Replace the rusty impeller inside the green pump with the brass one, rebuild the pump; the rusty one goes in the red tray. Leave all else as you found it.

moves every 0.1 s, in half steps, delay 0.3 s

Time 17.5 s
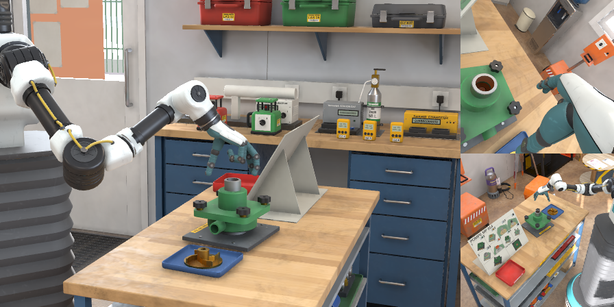C511 R505600681500600500599500516096t515488623i523606624m506606625r490540566l479539560e419585640

hold
hold
hold
hold
R488506517500498500500t500503501i500496501m500496500
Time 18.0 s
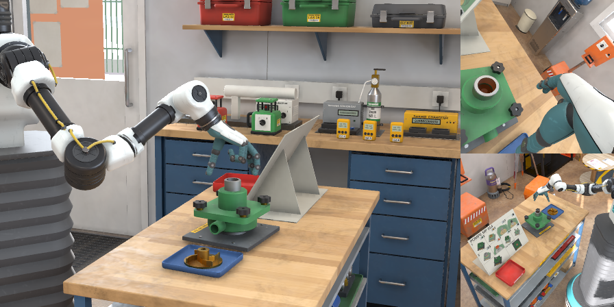C511 R505600681500600501599500516096t515488623i523606624m506606625r490540566l479539560e420585640

R469510528500496500500t500512501i500485501m500488500
R446516541498492499500m500488500
R435520550498492499500t500513500i501489500m500488500
R432530551499492502500t500511500i501489500m500488500
R440538547499492502500t500513500i500488500m500488500
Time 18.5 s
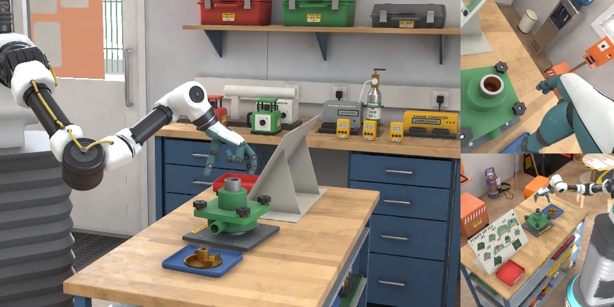C511 R502601683500600501598500517094t515492624i523599626m506602625r490540566l479539560e418585638

R462542536t500514500i500489500m500488500
R485538525t500511500i500488500m500488500
R499524515t500510500i500495500m500488500
R505510510t500508500i500494500m500495500
Rt500502500m500496500
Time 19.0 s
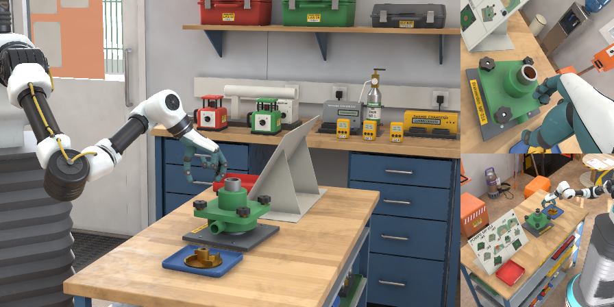C511 R486608692500600500597500524053t515512624i524579626m506582625r490540566l479539560e408593639

Rt500503500i500497500
Rt500507499i499495499m500494499r500500499l500500499
Rt500502500i500499500m500499500r500501500
R504506512r500501500
R502522511r500500501
